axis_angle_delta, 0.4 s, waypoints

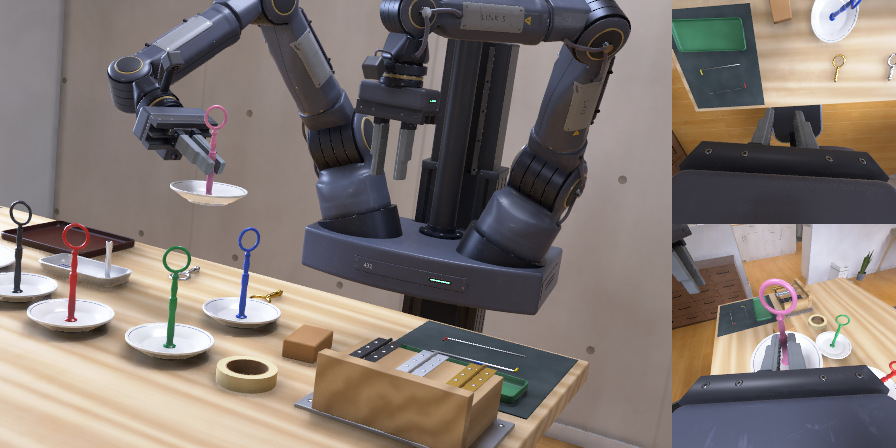R 600 -194 1010, 34 86 -39, 93 -37 1, 9. L 487 32 1030, 0 0 -100, -25 -97 0, 28. Camera 1753 424 1223, -92 -34 -21, -36 92 12

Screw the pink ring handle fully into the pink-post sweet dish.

right position: 2.7 -4.8 -3.0; rotation: 0.02 -0.01 -1.00 18.8; gripper: 0.0
left position: 0.0 0.0 0.0
